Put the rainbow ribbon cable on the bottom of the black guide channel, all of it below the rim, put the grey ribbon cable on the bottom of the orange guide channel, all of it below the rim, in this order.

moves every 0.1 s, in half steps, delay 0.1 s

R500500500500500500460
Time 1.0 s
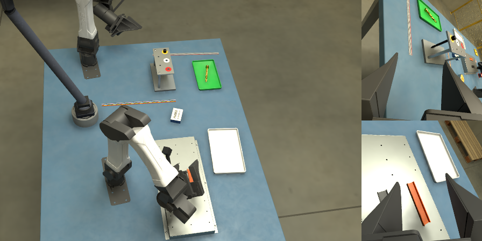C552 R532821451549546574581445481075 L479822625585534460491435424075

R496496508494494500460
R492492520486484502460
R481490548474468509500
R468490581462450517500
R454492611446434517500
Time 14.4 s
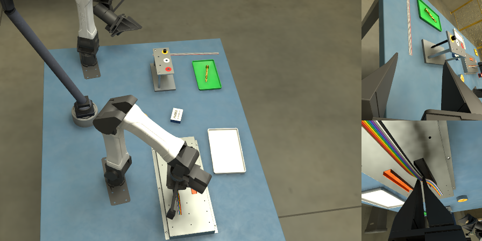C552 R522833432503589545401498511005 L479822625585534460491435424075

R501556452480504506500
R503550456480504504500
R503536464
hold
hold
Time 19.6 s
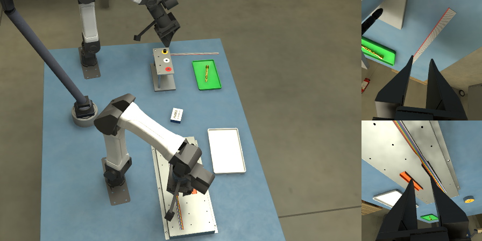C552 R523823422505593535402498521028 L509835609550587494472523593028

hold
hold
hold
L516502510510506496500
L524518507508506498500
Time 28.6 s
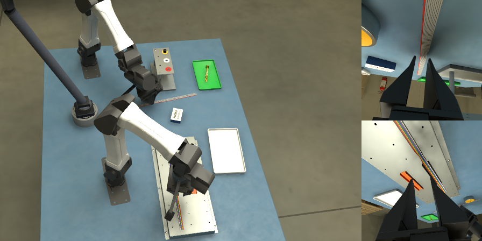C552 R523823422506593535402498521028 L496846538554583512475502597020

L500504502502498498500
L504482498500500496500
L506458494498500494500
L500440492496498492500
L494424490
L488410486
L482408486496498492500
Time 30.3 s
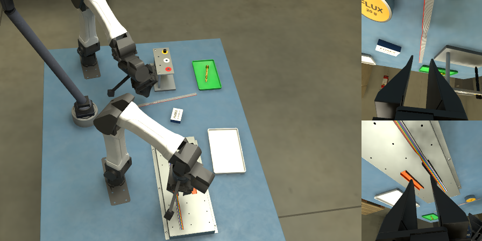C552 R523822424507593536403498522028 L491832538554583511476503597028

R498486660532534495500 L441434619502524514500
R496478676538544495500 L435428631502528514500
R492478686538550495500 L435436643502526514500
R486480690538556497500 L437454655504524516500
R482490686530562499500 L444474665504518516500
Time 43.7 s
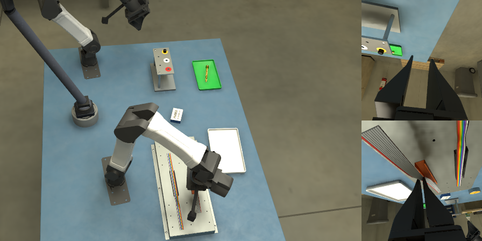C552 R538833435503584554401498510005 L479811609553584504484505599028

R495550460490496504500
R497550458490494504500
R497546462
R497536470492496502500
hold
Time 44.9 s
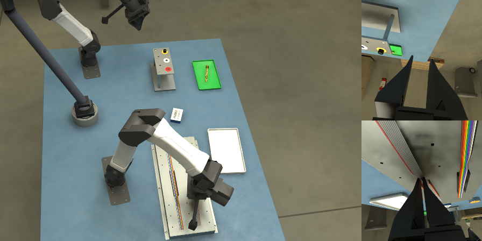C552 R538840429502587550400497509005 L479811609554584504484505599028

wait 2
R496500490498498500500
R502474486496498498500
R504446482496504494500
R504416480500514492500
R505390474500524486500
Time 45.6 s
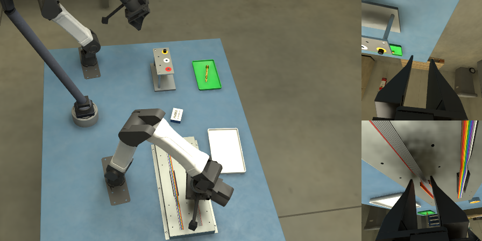C552 R538839428502587550400497508028 L479811609554584504484505599028

R499370470500532480500
R495370474502534480500
R492386482504532482500
R492414492506524488500
R494446500
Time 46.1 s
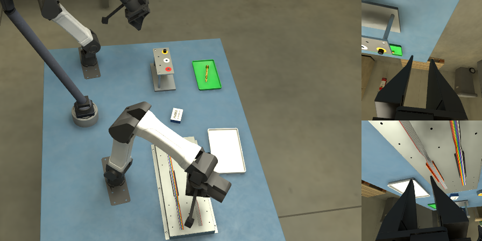C552 R539822422517587546403508521028 L479811609554584504484505599028

hold
R498478506506508498500
hold
hold
hold
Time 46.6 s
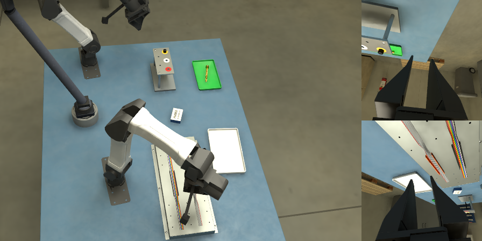C552 R538817422520586547404508526028 L479811609554584504484505599028

hold
hold
hold
hold
hold
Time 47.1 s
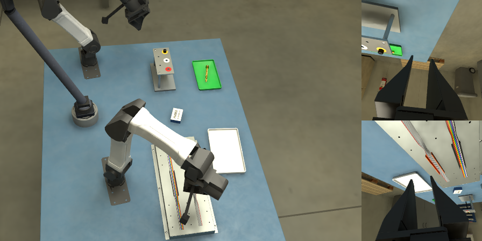C552 R538817422520586547404508527028 L479811609554584504484505599028

hold
hold
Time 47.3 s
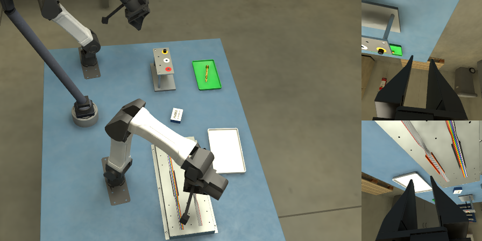C552 R538817422520586547404508527028 L479811609554584504484505599028

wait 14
R502482500
done
